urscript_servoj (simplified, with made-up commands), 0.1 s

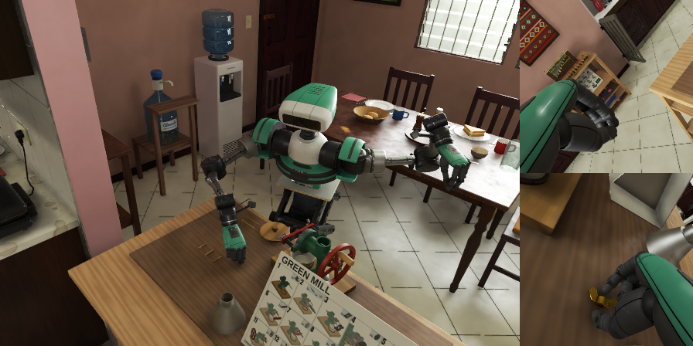R joints 84 30 -66 80 74 -64 -5, 634 -41 23, -1 0 -100, 64 77 -1, 14, tips 15 26 124, 15 68 125, 6 43 74, -10 41 66, -22 39 60. L joints 95 113 -30 110 76 -100 36, 310 579 369, 17 18 -97, -66 -71 -24, 0, tips 15 -43 124, 23 -52 125, 7 -51 125, -10 -41 60, -21 -40 54. Torso joints 158. Base. Camera 1529 456 1026, -77 -37 -52, -45 89 4
right: servoj([1.4696, 0.5163, -1.1474, 1.4022, 1.2955, -1.1227, -0.0945])
right: rq_move(218)
right: set_thumb([0.015, 0.026, 0.124])
right: set_index([0.015, 0.068, 0.125])
right: set_middle([0.006, 0.043, 0.074])
right: set_ring([-0.010, 0.041, 0.066])
right: set_little([-0.022, 0.039, 0.060])
left: servoj([1.6662, 1.9774, -0.5257, 1.9201, 1.3302, -1.7384, 0.6331])
left: rq_move(255)
left: set_thumb([0.015, -0.043, 0.124])
left: set_index([0.023, -0.052, 0.125])
left: set_middle([0.007, -0.051, 0.125])
left: set_ring([-0.010, -0.041, 0.060])
left: set_little([-0.021, -0.040, 0.054])
set_torso([0.158])
set_base([0.000, 0.000, 0.0000])

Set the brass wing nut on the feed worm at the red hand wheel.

right: servoj([1.4693, 0.5151, -1.1492, 1.3992, 1.2943, -1.1238, -0.0949])
right: rq_move(232)
right: set_thumb([0.015, 0.030, 0.124])
right: set_index([0.015, 0.063, 0.125])
right: set_little([-0.021, 0.039, 0.060])
left: servoj([1.6650, 1.9760, -0.5238, 1.9197, 1.3296, -1.7395, 0.6334])
left: set_thumb([0.015, -0.046, 0.123])
left: set_index([0.024, -0.051, 0.125])
left: set_middle([0.006, -0.049, 0.124])
left: set_little([-0.020, -0.040, 0.055])
set_base([0.000, 0.000, -0.0002])
